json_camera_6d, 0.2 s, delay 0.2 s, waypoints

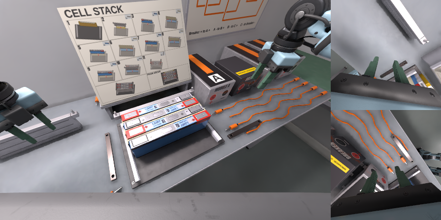R 362 -114 459, 0 64 77, -7 77 -63, 50. L -363 66 345, -2 69 73, 46 -64 62, 41. Base. Head 0 50. Camera 466, 0 -64 -77
{"right": {"position": [0.362, -0.114, 0.459], "rotation": [0.998, 0.053, -0.045, -0.069, 0.770, -0.634], "gripper": 0.050}, "left": {"position": [-0.363, 0.066, 0.345], "rotation": [-0.886, -0.352, 0.302, 0.463, -0.637, 0.616], "gripper": 0.041}, "base": [0.000, 0.000, 0.000], "head": [0.000, 0.873]}

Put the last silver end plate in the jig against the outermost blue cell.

{"right": {"position": [0.362, -0.114, 0.459], "rotation": [0.998, 0.050, -0.046, -0.068, 0.770, -0.635], "gripper": 0.050}, "left": {"position": [-0.405, 0.066, 0.347], "rotation": [-0.979, -0.155, 0.129, 0.201, -0.720, 0.664], "gripper": 0.041}, "base": [0.000, 0.000, -0.001], "head": [0.000, 0.872]}
